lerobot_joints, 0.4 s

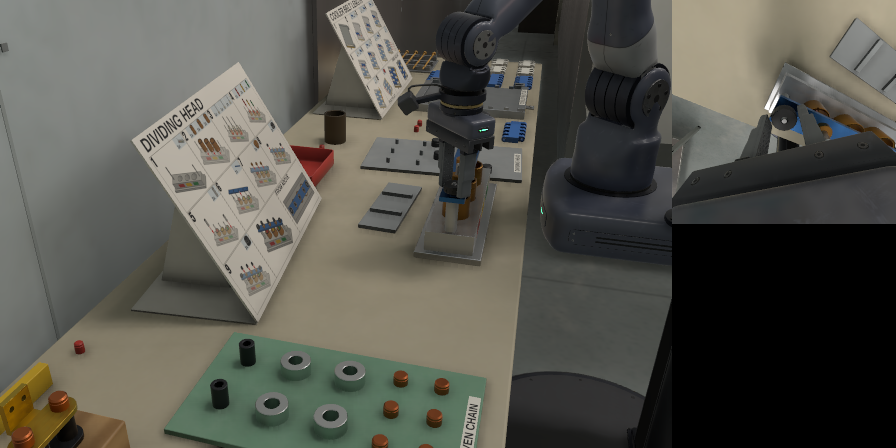R joints -47 24 101 0 55 4, 322 278 129, 0 0 -100, 68 -73 0, 38. Torso joints 548. Base. Camera 229 1251 551, 25 -85 -46, -96 -28 -1
{"j1.pos": -46.8, "j2.pos": 23.9, "j3.pos": 100.5, "j4.pos": -0.3, "j5.pos": 55.4, "j6.pos": 4.0, "grip.pos": 35, "t1.pos": 548.0, "forward.pos": 0.0, "left.pos": 0.0, "turn_left.pos": 0.0}

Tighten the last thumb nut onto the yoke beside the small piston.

{"j1.pos": -46.7, "j2.pos": 23.9, "j3.pos": 100.6, "j4.pos": -0.1, "j5.pos": 55.3, "j6.pos": -46.8, "grip.pos": 35, "t1.pos": 548.0, "forward.pos": 0.0, "left.pos": 0.0, "turn_left.pos": 0.0}
